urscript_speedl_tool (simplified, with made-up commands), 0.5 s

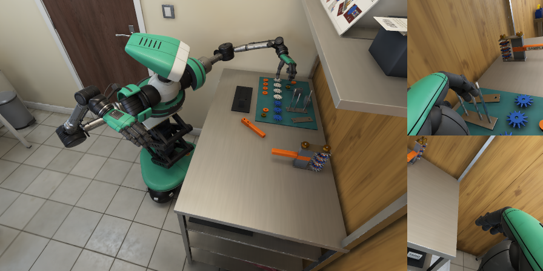R -248 564 538, 27 95 -14, 84 -31 -44, 96, tips 15 -12 123, 21 106 124, 4 106 125, -13 107 122, -28 104 102. L 464 649 1108, -15 87 -48, -51 34 79, 72, tips 15 -3 124, 24 -90 125, 6 -90 125, -10 -40 66, -22 -39 60. Base. Camera 815, -1 71 70, 100 1 0

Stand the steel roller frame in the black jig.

right: speedl(in_tool([0.000, 0.000, 0.000, 0.00, 0.00, 0.00]), a=5)
right: rq_move(0)
right: set_thumb([0.000, 0.000, 0.000])
right: set_index([0.000, 0.000, 0.000])
right: set_middle([0.000, 0.000, 0.000])
right: set_ring([0.000, 0.000, 0.000])
right: set_little([0.000, 0.000, 0.000])
left: speedl(in_tool([-0.085, 0.007, 0.011, 0.29, 0.50, -0.63]), a=5)
left: rq_move(65)
left: set_thumb([0.000, 0.000, 0.000])
left: set_index([0.000, 0.000, 0.000])
left: set_middle([0.000, 0.000, 0.000])
left: set_ring([0.000, 0.000, 0.000])
left: set_little([0.000, 0.000, 0.000])
set_base([0.000, 0.000, 0.000])
